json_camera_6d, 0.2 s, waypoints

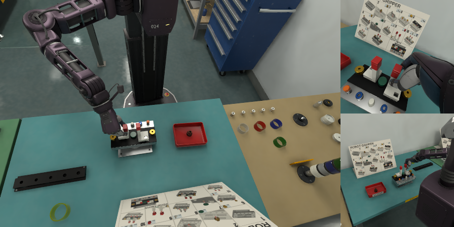R -174 68 649, 29 44 85, 19 84 -50, 7, tips 13 24 104, 13 49 105, 5 38 53, -8 35 47, -18 35 43. Base. Camera 749, 10 -51 -85
{"arm": {"position": [-0.174, 0.068, 0.649], "rotation": [0.938, -0.305, -0.162, 0.187, 0.844, -0.503], "gripper": 0.007, "thumb": [0.013, 0.024, 0.104], "index": [0.013, 0.049, 0.105], "middle": [0.005, 0.038, 0.053], "ring": [-0.008, 0.035, 0.047], "little": [-0.018, 0.035, 0.043]}, "base": [0.000, 0.000, 0.000]}

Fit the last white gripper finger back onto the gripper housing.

{"arm": {"position": [-0.175, 0.071, 0.653], "rotation": [0.938, -0.305, -0.162, 0.187, 0.843, -0.504], "gripper": 0.000, "thumb": [0.014, 0.039, 0.099], "index": [0.016, 0.035, 0.100], "middle": [0.005, 0.038, 0.053], "ring": [-0.008, 0.036, 0.047], "little": [-0.018, 0.035, 0.043]}, "base": [0.000, 0.000, 0.001]}
